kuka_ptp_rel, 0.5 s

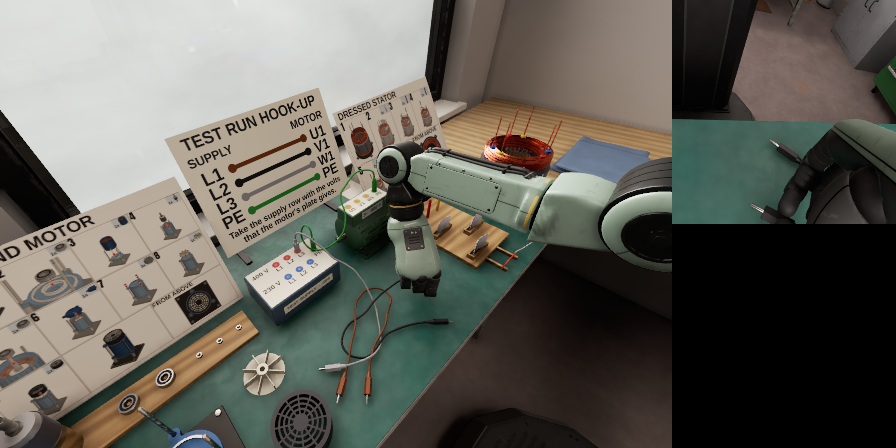R joints -4 17 70 13 -109 -134, 490 42 834, 10 -22 -97, -77 60 -21, 0, tips 23 42 129, 25 66 131, 8 53 82, -14 49 73. Torso joints 799. Camera 272 431 1362, 60 -47 -65, -66 -75 -7

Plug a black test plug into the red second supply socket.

PTP_REL {A1 10.23, A2 -1.90, A3 7.47, A4 3.56, A5 8.82, A6 0.08}
SET_middle({middle_x 0.0, middle_y 0.1, middle_z -5.0})
SET_ring({ring_x 0.0, ring_y 1.3, ring_z -3.0})
